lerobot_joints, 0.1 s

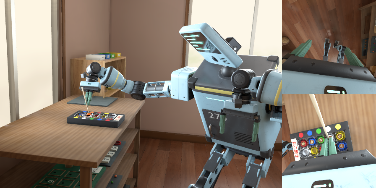R joints 27 74 45 74 88 -102 -53, 412 -692 106, 41 25 -88, 52 -86 0, 4. L joints 136 40 -77 131 -72 100 -87, 373 144 132, 1 1 -100, 0 -100 -1, 110. Torso joints 253. Base. Camera 1349 484 453, -75 -63 -19, -65 76 4
{"right_j1.pos": 27.4, "right_j2.pos": 74.4, "right_j3.pos": 44.8, "right_j4.pos": 73.6, "right_j5.pos": 87.8, "right_j6.pos": -101.9, "right_j7.pos": -53.1, "right_grip.pos": 3, "left_j1.pos": 135.5, "left_j2.pos": 40.3, "left_j3.pos": -77.0, "left_j4.pos": 130.8, "left_j5.pos": -72.4, "left_j6.pos": 99.8, "left_j7.pos": -87.2, "left_grip.pos": 100, "t1.pos": 253.3, "forward.pos": 0.0, "left.pos": 0.0, "turn_left.pos": 0.0}

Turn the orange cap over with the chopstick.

{"right_j1.pos": 27.6, "right_j2.pos": 75.6, "right_j3.pos": 41.8, "right_j4.pos": 74.0, "right_j5.pos": 88.6, "right_j6.pos": -100.4, "right_j7.pos": -51.9, "right_grip.pos": 0, "left_j1.pos": 135.5, "left_j2.pos": 40.3, "left_j3.pos": -77.0, "left_j4.pos": 130.8, "left_j5.pos": -72.4, "left_j6.pos": 99.8, "left_j7.pos": -87.2, "left_grip.pos": 100, "t1.pos": 253.4, "forward.pos": 0.0, "left.pos": 0.0, "turn_left.pos": 0.0}
